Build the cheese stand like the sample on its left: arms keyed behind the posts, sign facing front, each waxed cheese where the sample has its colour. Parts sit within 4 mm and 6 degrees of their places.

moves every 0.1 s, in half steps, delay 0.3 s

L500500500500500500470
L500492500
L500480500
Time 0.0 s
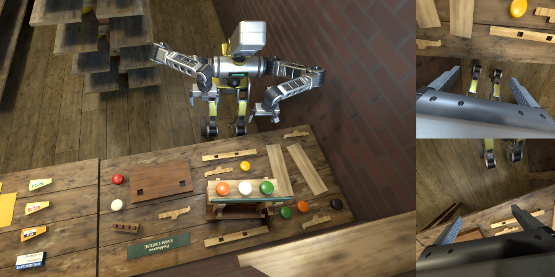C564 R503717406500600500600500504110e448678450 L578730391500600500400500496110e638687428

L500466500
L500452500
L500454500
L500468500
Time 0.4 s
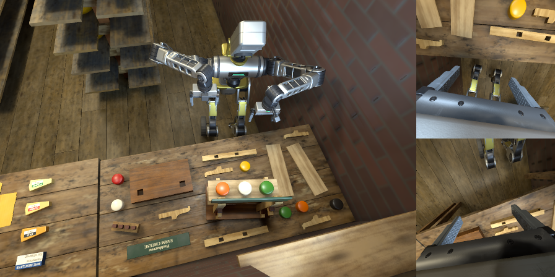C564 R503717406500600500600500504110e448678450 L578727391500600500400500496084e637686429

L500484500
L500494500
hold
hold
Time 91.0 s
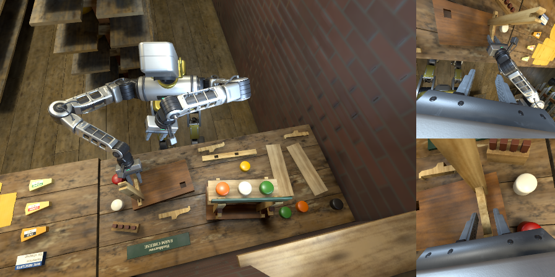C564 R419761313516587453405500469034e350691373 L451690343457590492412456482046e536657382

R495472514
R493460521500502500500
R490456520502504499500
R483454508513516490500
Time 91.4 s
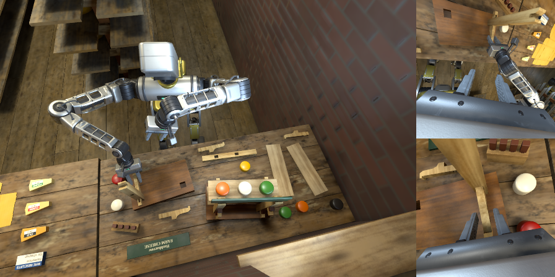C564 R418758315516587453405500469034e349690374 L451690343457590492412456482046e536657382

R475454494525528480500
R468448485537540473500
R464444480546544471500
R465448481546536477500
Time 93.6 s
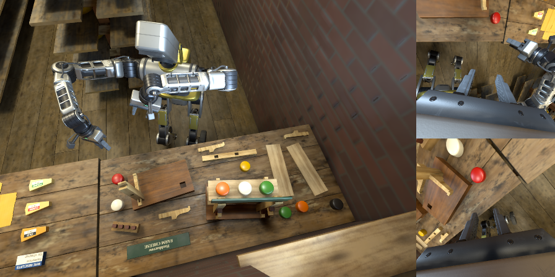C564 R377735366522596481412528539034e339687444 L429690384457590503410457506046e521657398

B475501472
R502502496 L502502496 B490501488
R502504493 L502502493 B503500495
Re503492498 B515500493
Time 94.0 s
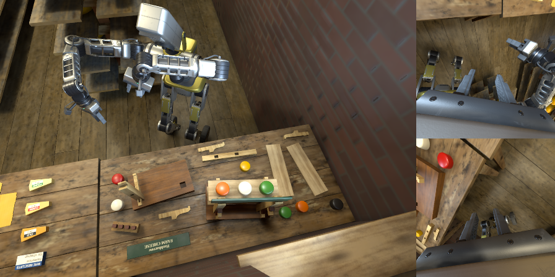C564 R369735393520596478418528549034e340687476 L422690404457590508412457517046e515657408

B526499487
L497502500 B536499480
R497502500 B545499475
B552499470
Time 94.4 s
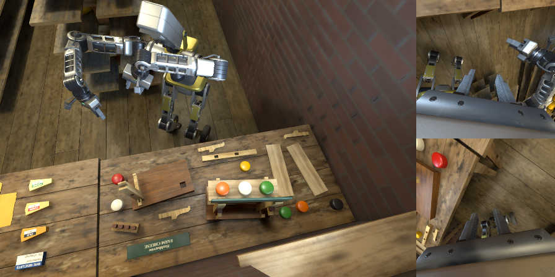C564 R366735393519596478419528551034e339686474 L420690403457590509412456519046e512657402

B559498467
L497500500 B564498464
B567498462
B568497461
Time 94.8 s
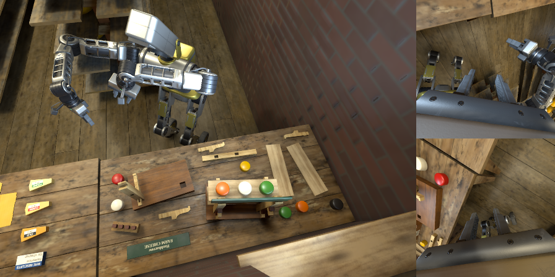C564 R351735382517596477423528557034e330686465 L406690388458590513414456526046e496657378

B568497461
B565498463
B561498465
B555498469
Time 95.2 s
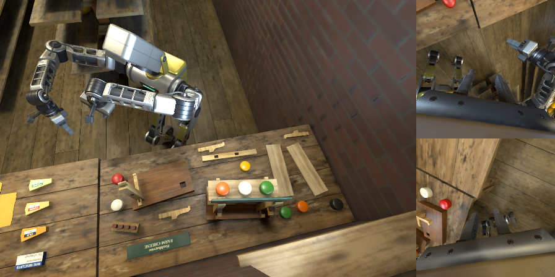C564 R328735369515596475430528566034e316686454 L383690369460590517417456536046e471657349

B548499473
B539499478
B530499483
B519500489
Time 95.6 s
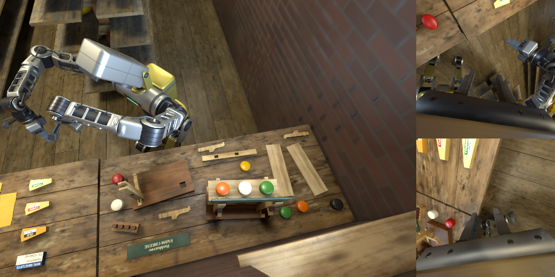C564 R307735360512596474437528572034e304686446 L361690354462590521421457544046e449657326

L501500502 B508500496
R503498500 B501500506
B500500519
B502500534
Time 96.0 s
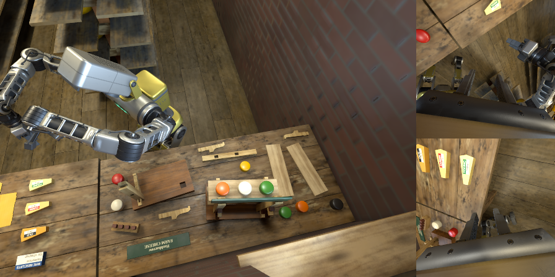C564 R297735357511596473440528575034e299686443 L351690348463590523423457547046e439657318

R501502494 L502500496 B503500547
B503500558
B504501567
R502498499 L502500499 B504501573
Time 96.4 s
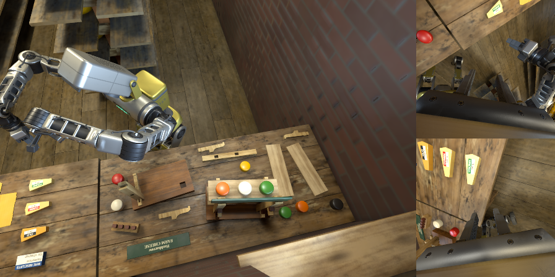C564 R302735345514596474434528569034e297686432 L357690342461590520419456540046e448657320

B504500574
B504500572
B504500568
B503500561
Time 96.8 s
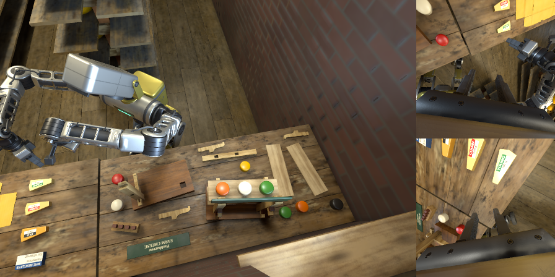C564 R316735324518596477422528556034e295686404 L371690330458590512414456525046e466657326

B503500551
R500500503 B502500538
R498500501 L498500501 B501500523
R497500502 L497500502 B500500509
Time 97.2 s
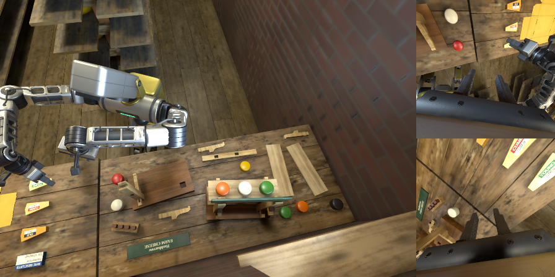C564 R335735304522596481413528540034e298686380 L387690321457590504410456508046e480657335

B500500502
B500500501
B500500503
R500500500 B501500505
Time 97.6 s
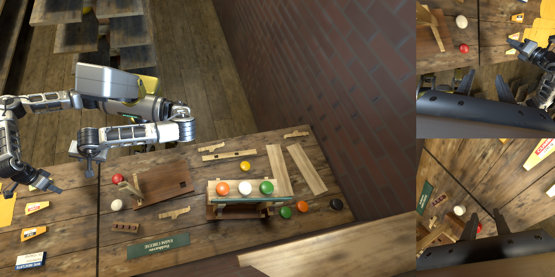C564 R341735299523596482411528535034e299686375 L392690319456590501410456502046e483657338

B501500507
B500500509
B500500510
B501500511
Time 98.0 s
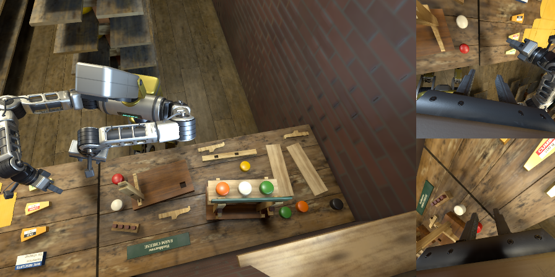C564 R342735298523596482410528534034e300686373 L393690319456590501410456501046e484657338

B501500513
B501500514
L500500500 B500500514
B501500515
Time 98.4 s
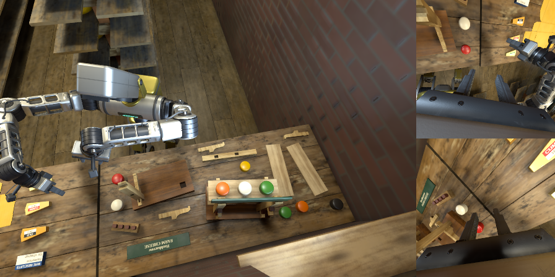C564 R345735296524596483409528531034e301686369 L396690318456590500410456499046e487657340

B501500516
B501500517
B501500517
B501500518
